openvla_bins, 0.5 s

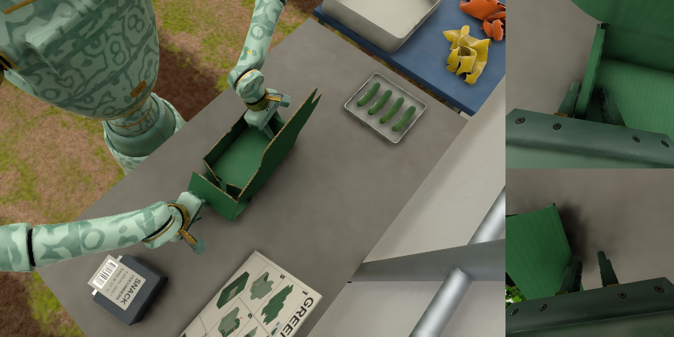R -141 113 776, 24 1 97, -52 84 12, 27. L 69 -119 892, 41 50 76, -55 80 -23, 35. Base. Camera 813, 1 -36 -93

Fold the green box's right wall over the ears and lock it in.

119 144 132 99 108 134 64 128 129 127 128 128 128 79 128 128 128
